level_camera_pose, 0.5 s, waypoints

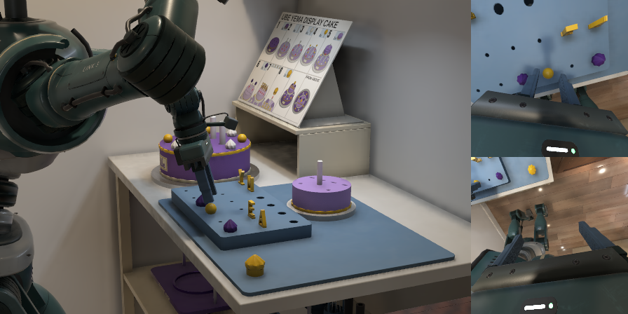R -102 182 1153, 0 100 0, 36 0 -93, 110. L -59 477 1506, 26 97 -2, -10 1 -99, 39. Base. Camera 557, 0 26 97, 100 1 0
R474546538500600500536500407110 L485619627526597498490501401039 B500500500

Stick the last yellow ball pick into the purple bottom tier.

R475546538 L485626627
